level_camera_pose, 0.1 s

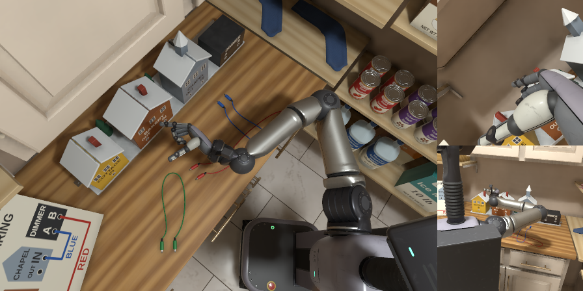R -100 706 252, -95 -10 -28, -28 4 96, 61, tips 13 -11 103, 13 89 104, 5 37 63, -8 33 56. Base. Camera 989, 4 95 32, 100 -5 0
R475676313405490472472504596061t500500500i500500500m500500500r500500500 B500500500

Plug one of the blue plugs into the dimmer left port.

R486687344402516515517515597061
